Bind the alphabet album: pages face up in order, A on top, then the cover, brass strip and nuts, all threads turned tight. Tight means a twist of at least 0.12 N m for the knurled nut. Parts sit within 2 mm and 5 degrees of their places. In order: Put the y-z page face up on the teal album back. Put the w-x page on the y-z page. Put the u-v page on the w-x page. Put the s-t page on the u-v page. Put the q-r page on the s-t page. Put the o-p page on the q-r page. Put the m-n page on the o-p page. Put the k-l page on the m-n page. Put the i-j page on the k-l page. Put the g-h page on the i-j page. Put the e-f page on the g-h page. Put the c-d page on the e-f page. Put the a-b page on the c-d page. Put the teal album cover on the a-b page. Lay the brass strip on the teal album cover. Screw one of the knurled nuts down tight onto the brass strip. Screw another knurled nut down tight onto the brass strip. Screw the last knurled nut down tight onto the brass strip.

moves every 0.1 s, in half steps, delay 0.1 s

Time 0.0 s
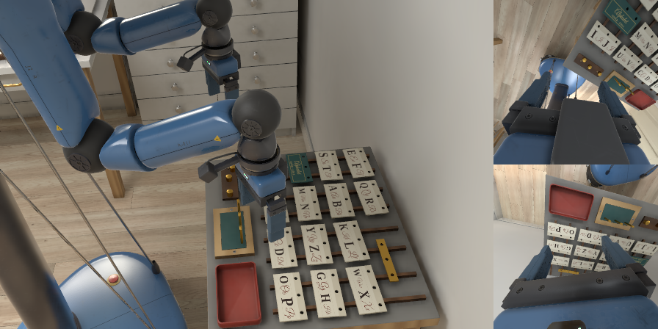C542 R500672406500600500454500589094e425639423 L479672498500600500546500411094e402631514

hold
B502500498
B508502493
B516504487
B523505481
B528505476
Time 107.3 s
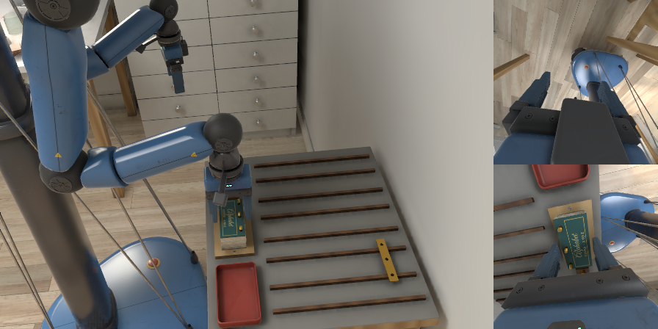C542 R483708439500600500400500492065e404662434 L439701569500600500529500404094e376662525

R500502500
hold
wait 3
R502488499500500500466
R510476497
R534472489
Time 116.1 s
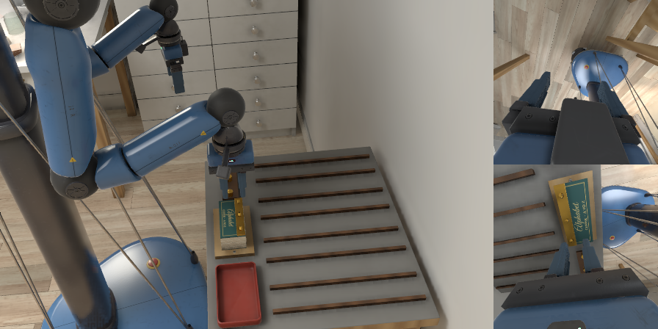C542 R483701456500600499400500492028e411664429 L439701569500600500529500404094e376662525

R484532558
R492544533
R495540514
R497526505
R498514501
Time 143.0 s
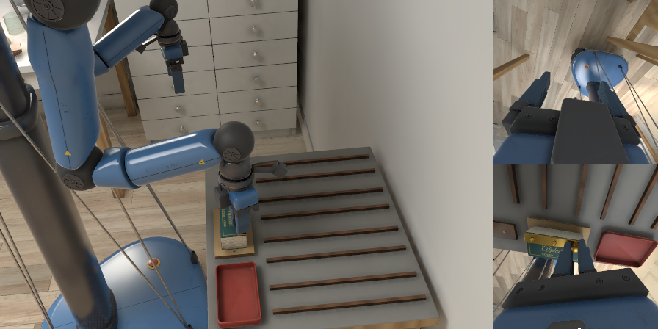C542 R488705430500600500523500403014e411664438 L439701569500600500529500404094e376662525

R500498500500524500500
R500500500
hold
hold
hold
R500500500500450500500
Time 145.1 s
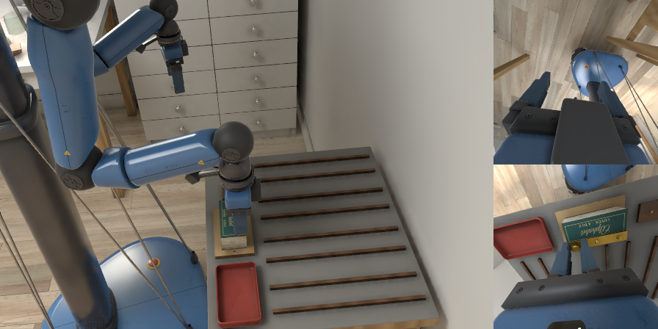C542 R488705430500600500473500596021e410664438 L439701569500600500529500404094e376662525

R500500500500382500500
R500500500500382500500
R500498500500382500500
R499498498500382500500
R500500500500382500500
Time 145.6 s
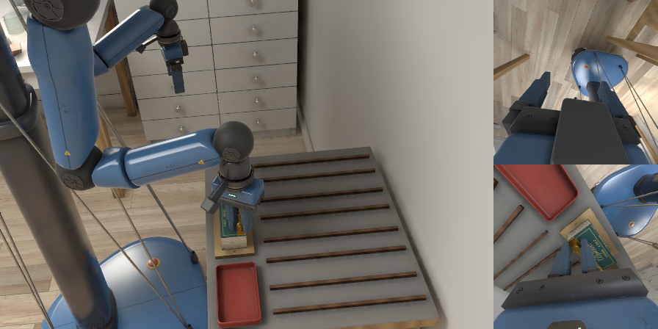C542 R488705430500600500402500519021e410664438 L439701569500600500529500404094e376662525

R500500500500390500479
R500500500500430500500
hold
hold
R500500500500500500500
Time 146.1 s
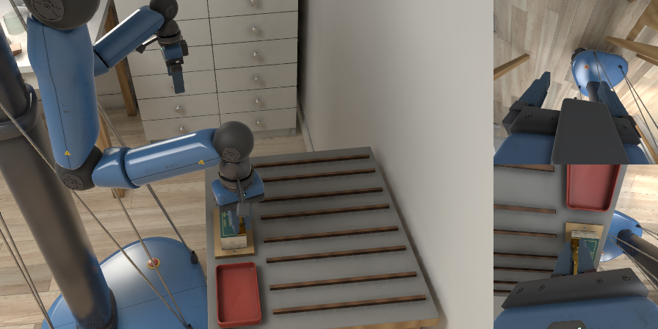C542 R488705430500600500406500466013e410664438 L439701569500600500529500404094e376662525

hold
R500500500500508500500
R500500500500550500500
R500500500500594500500
R500500500500614500500
R500500500500618500500
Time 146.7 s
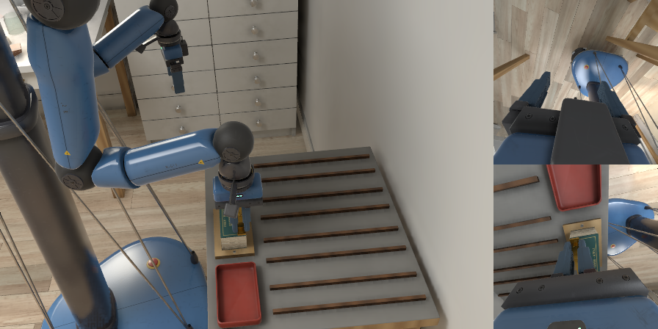C542 R488705430500600500401500513013e410664438 L439701569500600500529500404094e376662525

R500500500500618500500
R500500500500618500500
R500498500500620500500
R500498500500618500500
R500498500500618500500
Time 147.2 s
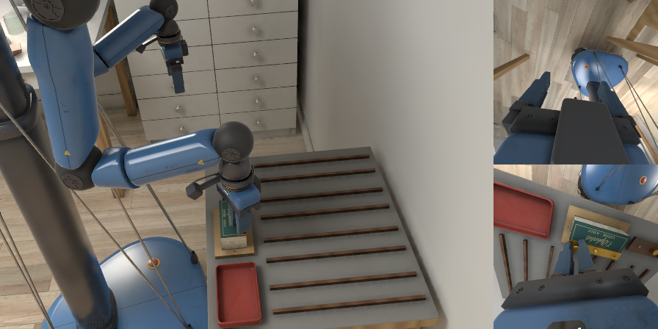C542 R488705430500600500469500595013e410664438 L439701569500600500529500404094e376662525

R500498500500618500500
R500498500500620500500
R500498500500620500500
R502498499500620500500
R502498499500618500500
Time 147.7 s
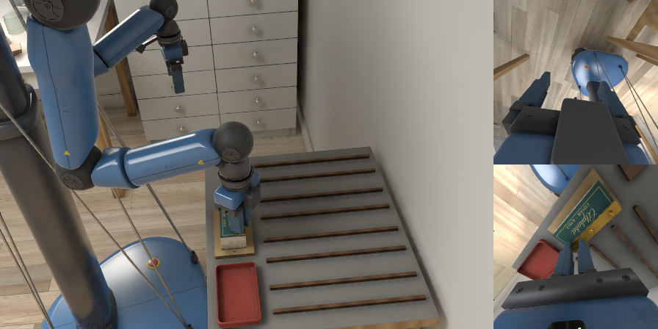C542 R488705430500600500571500570014e410664438 L439701569500600500529500404094e376662525

R500500500500620500500
R501500502500612500510
R501498502500570500507
R500500500500526500500
R502500499
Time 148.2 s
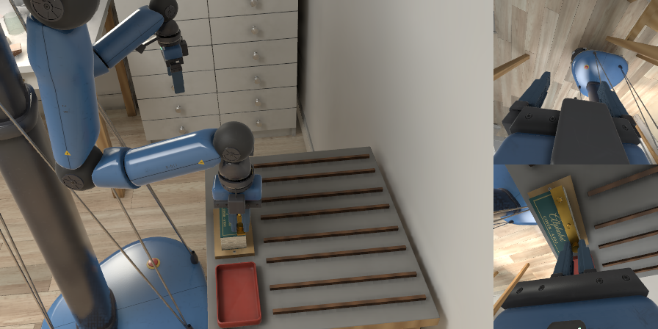C542 R488705430500600500600500491019e411664438 L439701569500600500529500404094e376662525

R500500500500502500476
hold
hold
hold
R500498500500506500500
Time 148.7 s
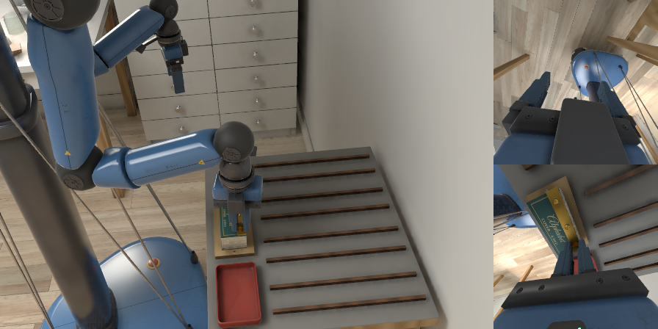C542 R488705430500600500599500490013e411664438 L439701569500600500529500404094e376662525

R500498500500548500500
R500500500500594500500
R500500500500616500500
R500500500500620500510
R500500500498620501507
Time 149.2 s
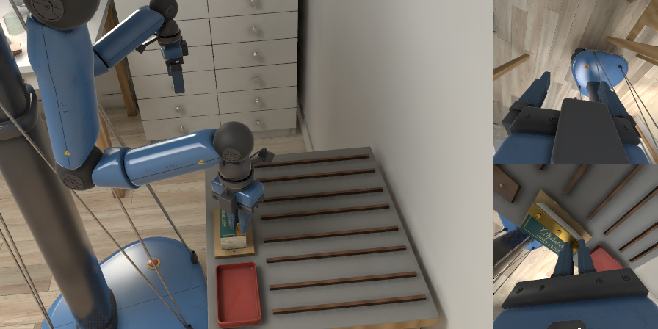C542 R488705430500600500570500429014e410664438 L439701569500600500529500404094e376662525

R500500500498612501500
R502500499500570500500
R500498500500526500500
hold
R500500500
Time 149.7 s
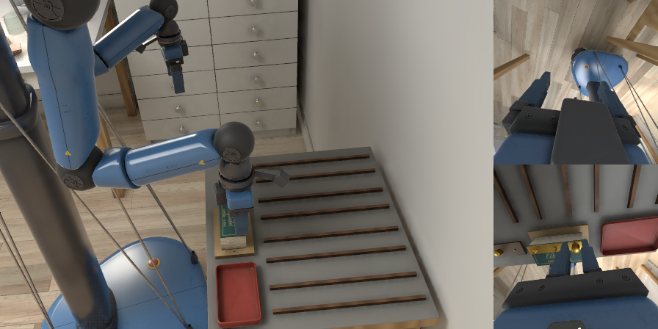C542 R488705430500600500513500401022e411664438 L439701569500600500529500404094e376662525

hold
hold
hold
R500494500500454500507
R498486501500406500500
R498482509502390499500
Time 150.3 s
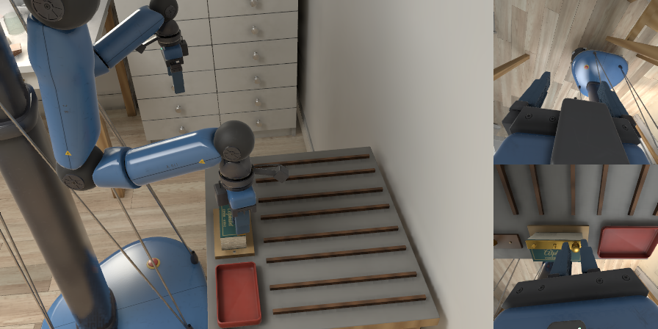C542 R488703430500600500546500411021e411664438 L439701569500600500529500404094e376662525

R496480518502388499500
R493486535500388500500
R491494550500388500500
R489498561500388500500
R489500567500388500500
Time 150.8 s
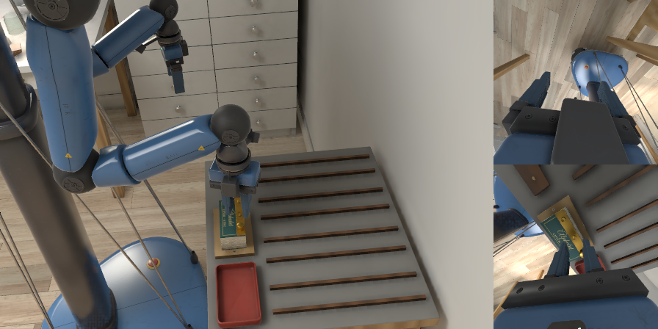C542 R486700441500600499600500496028e409664434 L439701569500600500529500404094e376662525

R487500568502388501500
R487500568502390501500
R489500567502390499500
R489502567502388499500
R487504568501388502500
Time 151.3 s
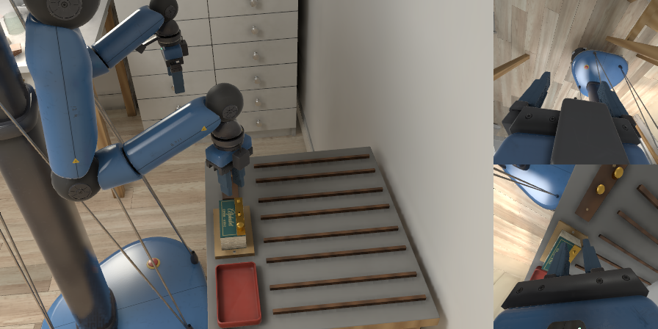C542 R483701459500600500552500586028e412664429 L439701569500600500529500404094e376662525

R487506568501390502500
R488510565502390501500
R490516563502388499500
R491522552502388499500
R492526541501390502500
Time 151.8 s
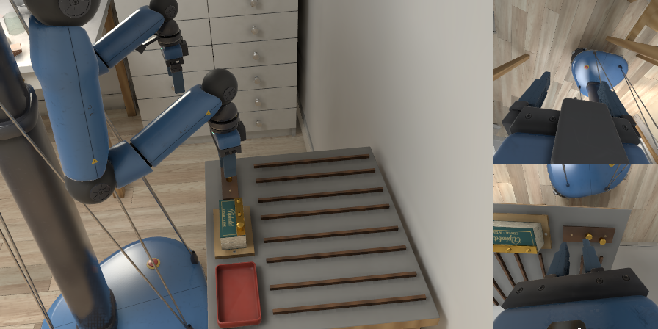C542 R480705476500600500451500587028e418665429 L439701569500600500529500404094e376662525

R495526528501390502500
R498526517502388499500
R498520507502388499500
R498514501500396500500
R500506500500436500500
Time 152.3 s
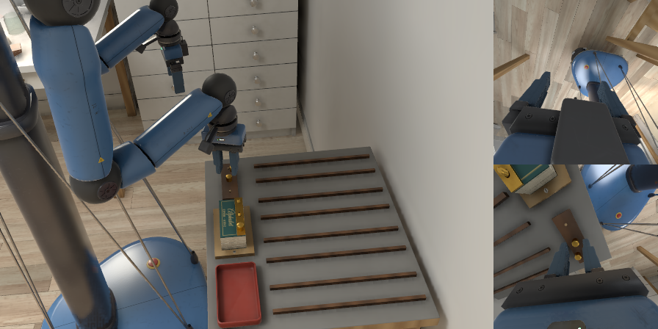C542 R479711481500600500400500502028e420665429 L439701569500600500529500404094e376662525

R500502500500478500500
hold
hold
R502510501
R503522505
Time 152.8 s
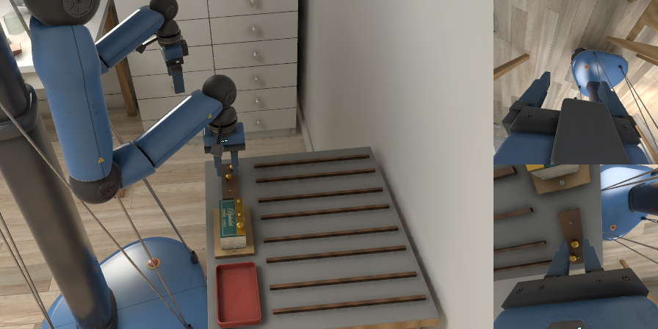C542 R479712481500600500400500493028e420665429 L439701569500600500529500404094e376662525

R503524503
R501520502
R500514500
R500508500
hold
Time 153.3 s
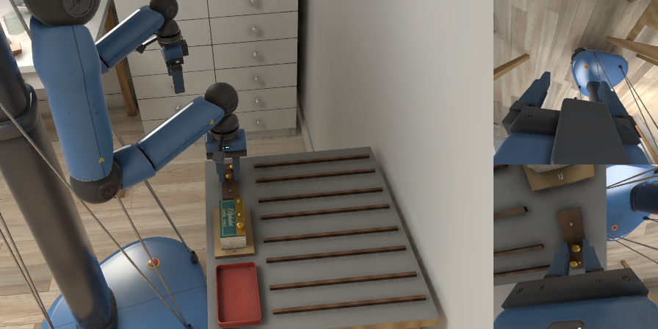C542 R479717482500600500400500493028e420665429 L439701569500600500529500404094e376662525

hold
R500500500500500500484
hold
hold
R500498500
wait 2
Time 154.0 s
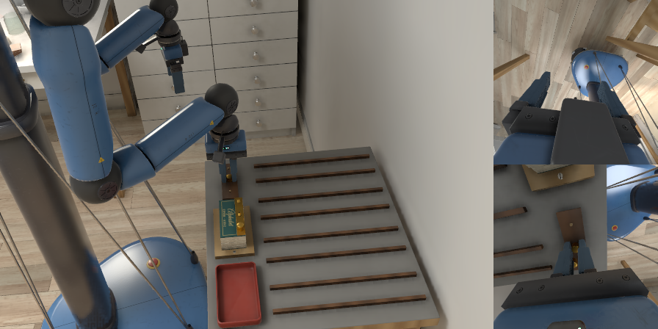C542 R479717482500600500400500493014e420665429 L439701569500600500529500404094e376662525

R500498500
R500490500
R499476498
R502458491
R505444480
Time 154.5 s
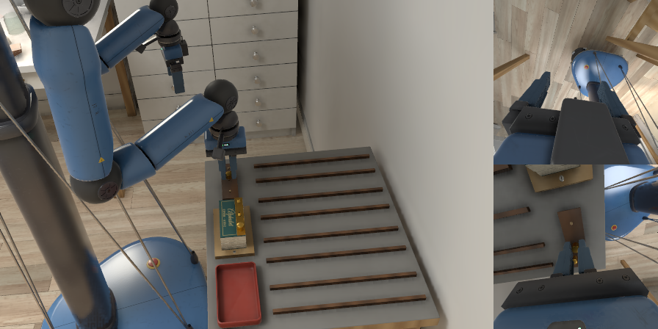C542 R480712481500600500400500493014e420665429 L439701569500600500529500404094e376662525

R508446454
R512456430
R515468415
R517480409
R517492409500500500500
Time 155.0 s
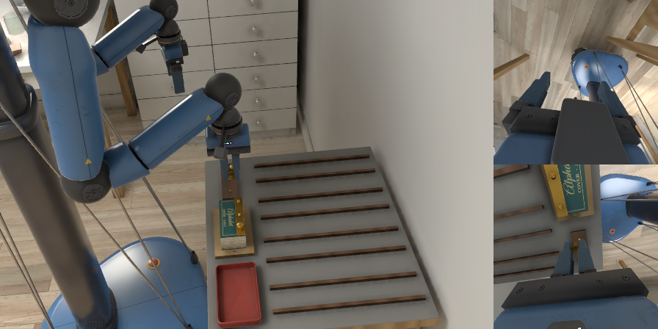C542 R483701462500600500400500493014e414664429 L439701569500600500529500404094e376662525

R518498412
R515500424
R513500439
R510504458
R505506474
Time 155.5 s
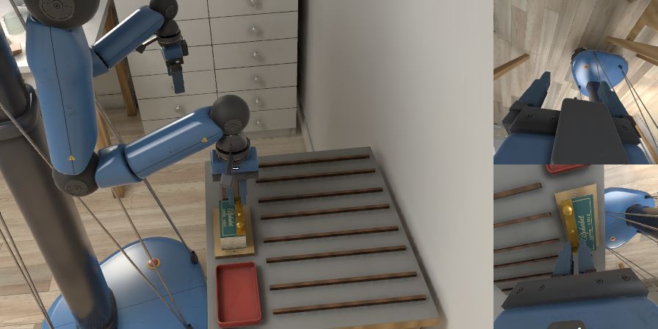C542 R487701444500600501400500493014e410664434 L439701569500600500529500404094e376662525

hold
hold
R500500500
hold
R499500498500494500500
R500500492500466500500
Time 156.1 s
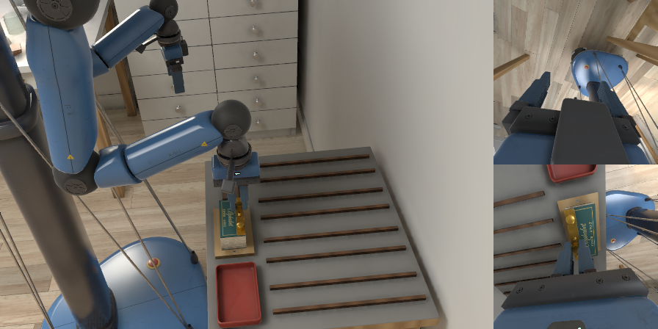C542 R487701442500600500400500492014e410664434 L439701569500600500529500404094e376662525

R502502485500436500500
R501502489500418500500
R501504496500412500500
R500506500500410500500
R500508500500410500500
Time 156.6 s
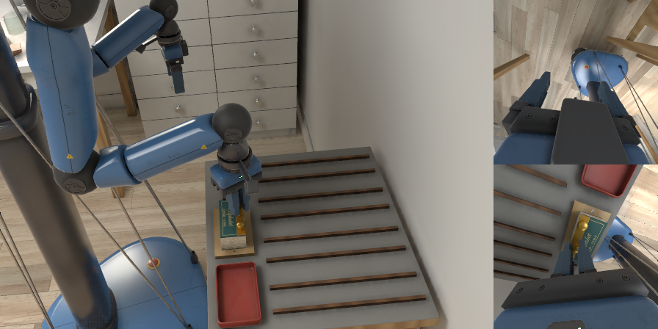C542 R487702440500600500426500432014e410664435 L439701569500600500529500404094e376662525

R500510500500410500500
R500508500500424500500
R500504500500496500500
R500502500500576500500
R500502500500612500500
